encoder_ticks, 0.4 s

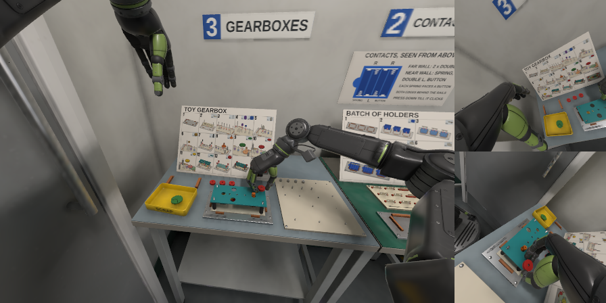R joints 113 73 -110 96 126 -69 -53, 442 -328 59, -2 -1 -100, 34 94 -2, 22, tips 16 26 125, 24 64 125, 7 63 125, -10 40 66, -21 39 59. L joints 132 -10 -82 32 96 -92 27, 523 -82 390, -1 0 -100, -94 34 1, 96, tips 15 12 123, 21 -106 124, 4 -106 125, -13 -107 121, -28 -104 102. Torso joints 258. Base. Camera 103 -41 445, 79 -37 -50, -42 -91 0
3339,2878,792,3137,3478,1263,1440,22,16,26,125,24,64,125,7,63,125,-10,40,66,-21,39,59,3547,1940,1120,2409,3143,1006,2352,96,15,12,123,21,-106,124,4,-106,125,-13,-107,121,-28,-104,102,258,0,0,2048

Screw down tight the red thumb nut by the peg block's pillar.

3377,2943,781,3273,3271,1370,1831,2,18,51,117,22,55,122,6,54,121,-10,40,63,-21,39,56,3546,1939,1120,2408,3143,1006,2351,96,15,12,123,21,-106,124,4,-106,125,-13,-106,121,-28,-103,103,258,0,0,2048
